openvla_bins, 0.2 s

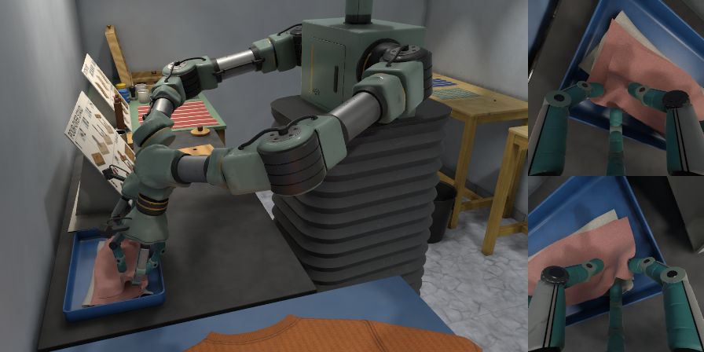R -314 128 1063, -29 91 30, 65 -5 76, 37, tips 0 -26 146, 23 13 147, -23 13 147. L -266 196 918, -30 89 34, -93 -35 10, 36, tips 0 26 147, 23 -13 146, -23 -13 147. Base. Camera 607, -1 -91 -42

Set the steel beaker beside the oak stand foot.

128 127 127 128 128 128 73 128 125 129 131 130 128 125 130 128 128 123 126 128 128 128 65 128 128 128 128 128 128 128 128 128 128 128 128
